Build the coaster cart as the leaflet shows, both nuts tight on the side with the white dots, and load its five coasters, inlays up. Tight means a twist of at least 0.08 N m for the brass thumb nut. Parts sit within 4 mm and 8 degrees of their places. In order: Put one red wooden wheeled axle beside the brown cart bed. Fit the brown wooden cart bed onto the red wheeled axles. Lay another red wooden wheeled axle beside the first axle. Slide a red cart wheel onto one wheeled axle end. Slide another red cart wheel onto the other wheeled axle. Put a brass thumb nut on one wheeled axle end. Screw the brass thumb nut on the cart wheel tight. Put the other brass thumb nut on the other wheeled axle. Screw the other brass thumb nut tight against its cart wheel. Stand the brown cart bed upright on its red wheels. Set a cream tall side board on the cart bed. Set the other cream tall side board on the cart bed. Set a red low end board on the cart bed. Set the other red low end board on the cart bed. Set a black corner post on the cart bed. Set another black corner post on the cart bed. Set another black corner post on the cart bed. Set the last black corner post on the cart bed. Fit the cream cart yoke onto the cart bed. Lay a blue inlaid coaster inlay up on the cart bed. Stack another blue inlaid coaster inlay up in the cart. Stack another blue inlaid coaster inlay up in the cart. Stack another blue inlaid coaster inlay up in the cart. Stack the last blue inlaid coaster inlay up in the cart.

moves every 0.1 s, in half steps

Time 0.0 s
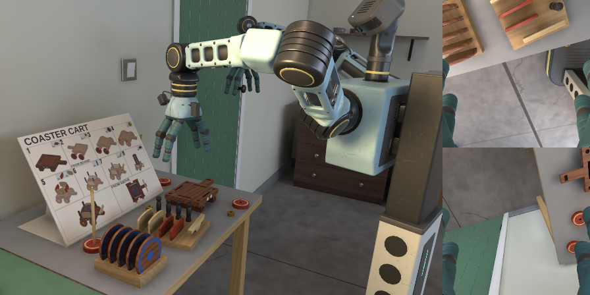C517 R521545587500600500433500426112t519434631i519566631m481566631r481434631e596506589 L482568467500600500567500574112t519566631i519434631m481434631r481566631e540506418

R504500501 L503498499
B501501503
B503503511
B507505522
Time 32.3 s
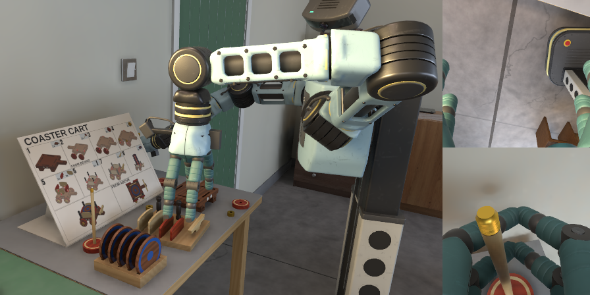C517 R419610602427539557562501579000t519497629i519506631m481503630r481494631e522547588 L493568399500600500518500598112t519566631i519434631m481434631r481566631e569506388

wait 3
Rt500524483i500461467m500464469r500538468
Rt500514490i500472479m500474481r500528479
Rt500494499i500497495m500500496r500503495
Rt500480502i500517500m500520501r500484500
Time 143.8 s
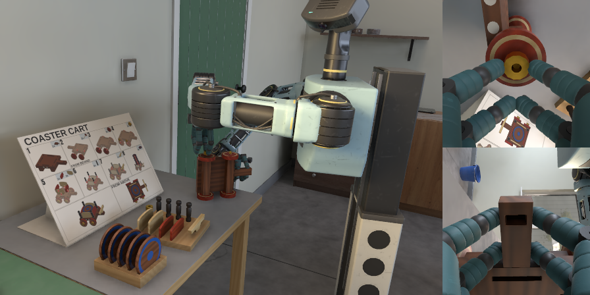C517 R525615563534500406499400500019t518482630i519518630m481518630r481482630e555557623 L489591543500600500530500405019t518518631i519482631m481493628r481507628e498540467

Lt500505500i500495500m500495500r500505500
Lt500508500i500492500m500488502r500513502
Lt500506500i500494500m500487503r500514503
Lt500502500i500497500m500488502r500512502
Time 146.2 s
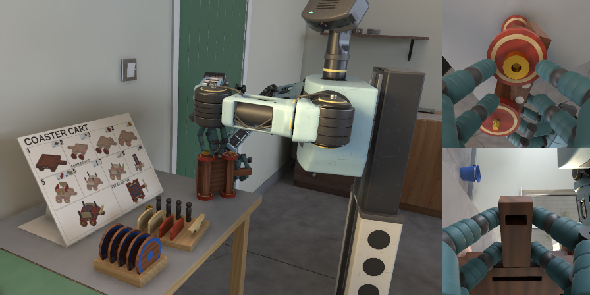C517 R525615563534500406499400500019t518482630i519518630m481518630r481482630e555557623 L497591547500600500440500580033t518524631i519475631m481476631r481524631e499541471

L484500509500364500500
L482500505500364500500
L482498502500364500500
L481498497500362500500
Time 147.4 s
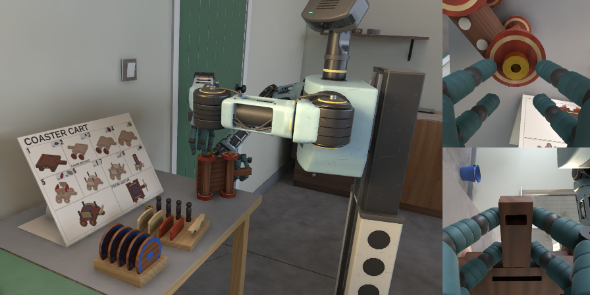C517 R525615562534500406499400500019t518482630i519518630m481518630r481482630e555557623 L489591545500600500475500403033t518524631i519475631m481476631r481524631e499541470

hold
hold
L503498499
Lt500495500i500506500m500506500r500493500
Lt500498500i500502499m500502499r500497499
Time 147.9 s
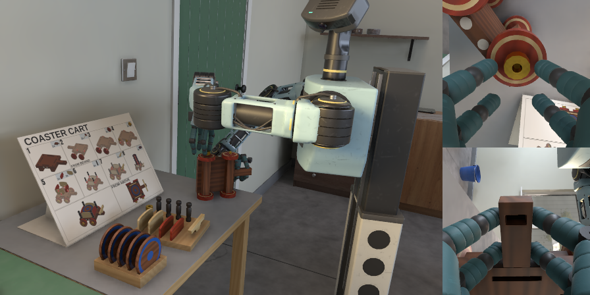C517 R525615563534500406499400500019t518482630i519518630m481518630r481482630e555557623 L489591546501600500475500403028t518522631i519478631m481478631r481522631e499541470

Lt500494499i500510498m500510497r500489497
Lt500496500i500504500m500505500r500495500
Lm500503501
Lt500502501i500499501m500502502r500498501
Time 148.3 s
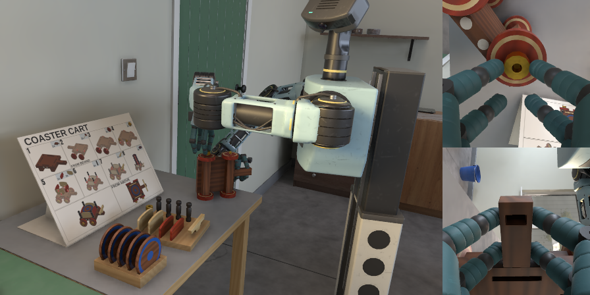C517 R525615563534500406499400500019t518482630i519518630m481518630r481482630e555557623 L489591546500600500475500403021t518519631i519482630m481483630r481516631e499541470

L503498499502506501500t500501500r500499500
L507500504502544501500t500494498i500509497m500509497r500491497
L509502511500588500500t500486495i500519493m500517492r500482492
L513502513500622500500t500483494i500524490m500521489r500478490
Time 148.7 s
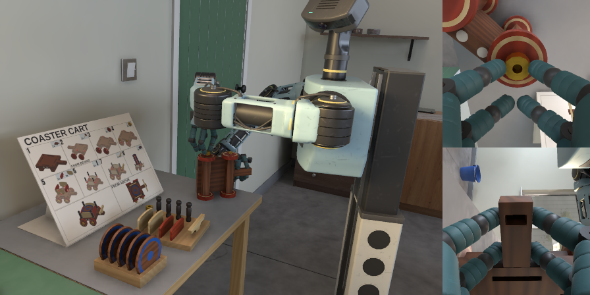C517 R525615562534500406499400500019t518482630i519518630m481518630r481482630e555557623 L490591547500600500447500416017t518517630i519484630m481493628r481506627e499541471

L516500513500634500500i500522490r500484492
L519500511500636500500i500522490m500513493
L522500507500636500500
L523500501500636500500
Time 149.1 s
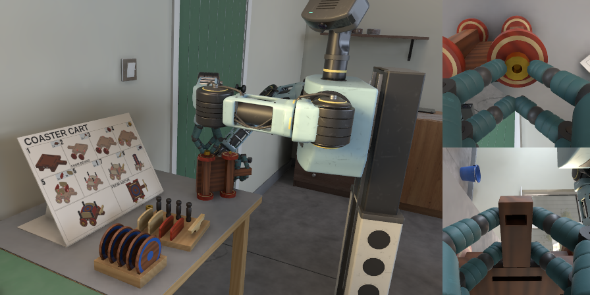C517 R525615563534500406499400500019t518482630i519518630m481518630r481482630e555557623 L492591549500600499402500481016t518517630i519484630m481494627r481505627e500541473

L524500497502636501500
L523500494500636500500
L521500490500636500500
L519500486500638500500
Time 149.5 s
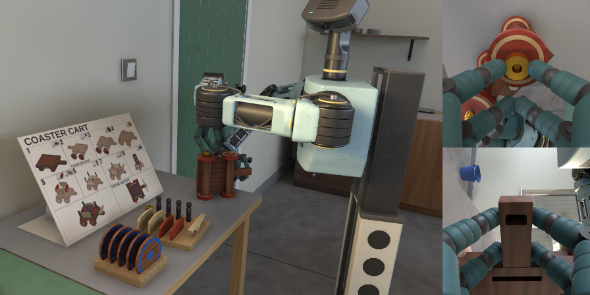C517 R525615563534500406499400500019t518482630i519518630m481518630r481482630e555557623 L496591548500600499419500559016t518517630i519484630m481494627r481505627e500541472

L517498482501638498500
L514500478501636498500
L510500478500636500500
L506500477500636500500
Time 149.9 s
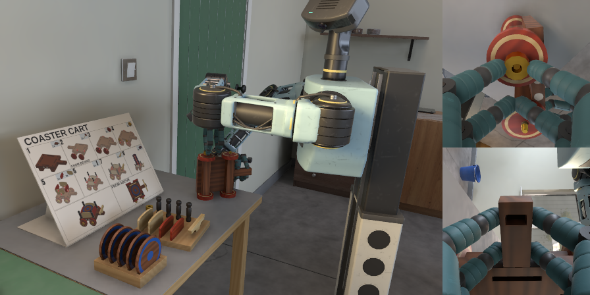C517 R525615563534500406499400500019t518482630i519517630m481518630r481482630e555557623 L498591546500600500477500597016t518517630i519484630m481494627r481505627e499541469

L501500477500636500500
L497500476500636500500
L493500478500638500500
L489500481500638500500
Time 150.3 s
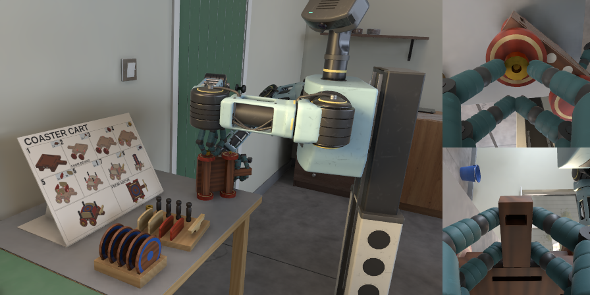C517 R525615563534500406499400500019t518482630i519517630m481518630r481482630e555557623 L497591542499600500564500577016t518516630i519484630m481494627r481505627e498541465

L487500484498638499500
L483500486498636499500
L481500492500636500500
L481500497500636500500
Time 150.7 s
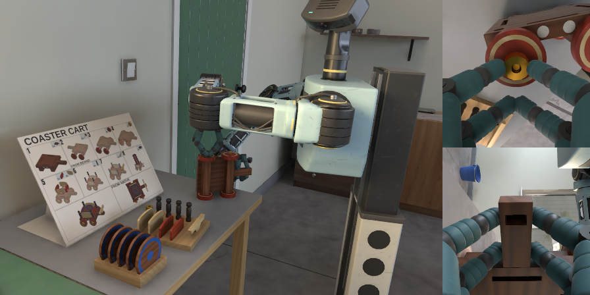C517 R525615563534500406499400500019t518482630i519518630m481518630r481482630e555557623 L494591540500600500599500516016t518516630i519484630m481494627r481505627e497540463

L480500501500638500500
L482500505500638500500
L484500509500638500500
L487500513500636500500
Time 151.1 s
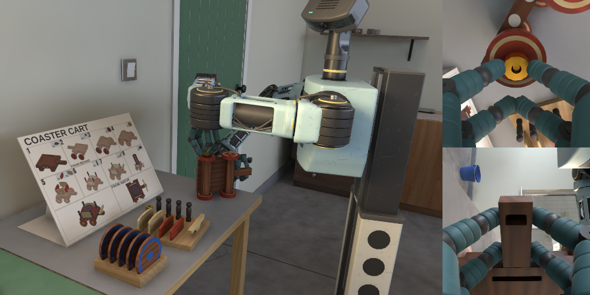C517 R525615563534500406499400500019t518482630i519517630m481518630r481482630e555557623 L491591541500600500579500438016t518516630i519484630m481494627r481505627e497540465

L490500515500630500500t500489496i500518492m500510495r500491495
L493500510500592500500t500496499i500506498m500503499r500497499
Lt500501500i500499500m500499500r500501500
Lt500503500i500497500m500497500r500503500
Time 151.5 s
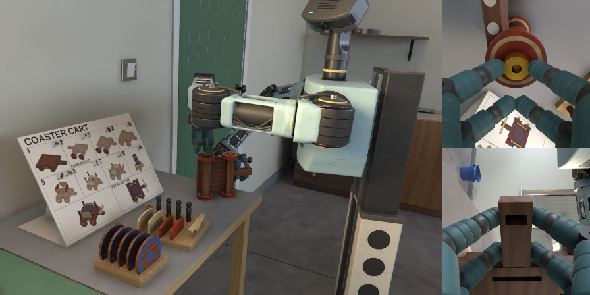C517 R525615563534500406499400500019t518482630i519518630m481518630r481482630e555557623 L489591543501600500530500405020t518518630i519482631m481492628r481506628e498540467

Lt500505500i500495500m500495500r500505500
Lt500508500i500492500m500488502r500513502
L502498497t500505501i500495501m500487503r500514503
Lm500489503r500512503
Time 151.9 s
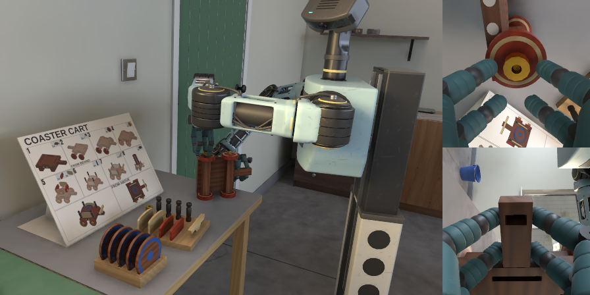C517 R525615563534500406499400500019t518482630i519518630m481518630r481482630e555557623 L489591543500600500529500404033t518525631i519476631m481481630r481518630e498540467

L502498497502492501500m500493502r500508502
Rt501523490i499461474r499539473 L506498492502456501500m500496501
L510496485500412500500
L515496481500380500500m500498500
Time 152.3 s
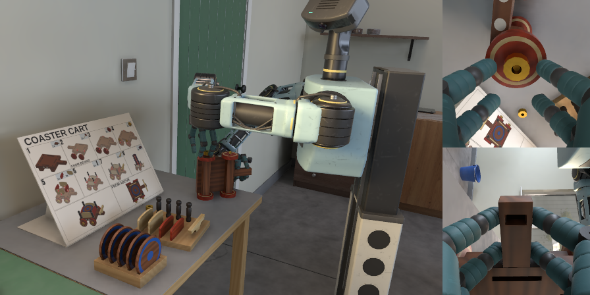C517 R525615563534500406499400500019t519482630i519517630m481518630r481482630e555557623 L490591542500600500558500418033t518525631i519475632m481477631r481523631e498540466

L517498482500366500500r500501500
L519498486500364500500
L521498490500364500500e498510496
L523498494500364500500e500508500
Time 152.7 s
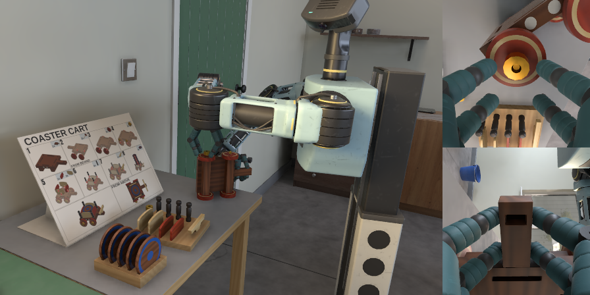C517 R525615563534500406499400500019t519482630i519517630m481518630r481482630e555557623 L493591540500600500599500486033t518525631i519475632m481475631r481524631e497540464

L526500498500364500500
L524500504500362500500
L522498507500362500500
L519498511500362500500
